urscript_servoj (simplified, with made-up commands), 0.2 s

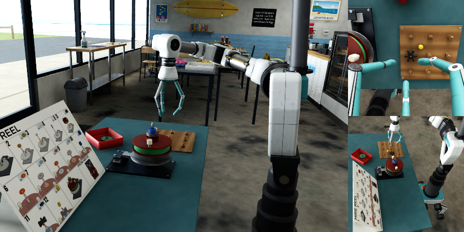R joints 106 47 -88 104 -81 98 -12, 497 -155 170, 0 0 -100, -36 -93 0, 57, tips 0 -33 199, 32 18 200, -30 17 199. Torso joints 271. Base. Camera 105 1030 540, 28 -92 -29, -95 -30 5
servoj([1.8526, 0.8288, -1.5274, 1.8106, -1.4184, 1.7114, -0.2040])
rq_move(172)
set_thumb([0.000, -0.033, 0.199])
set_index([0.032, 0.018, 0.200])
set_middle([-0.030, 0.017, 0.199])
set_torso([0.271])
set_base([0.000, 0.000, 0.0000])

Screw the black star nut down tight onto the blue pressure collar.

servoj([1.7562, 0.8805, -1.5628, 1.8458, -1.5086, 1.6269, -0.2358])
rq_move(192)
set_thumb([0.000, -0.029, 0.199])
set_index([0.025, 0.014, 0.199])
set_middle([-0.024, 0.014, 0.199])
set_base([0.000, 0.000, -0.0002])
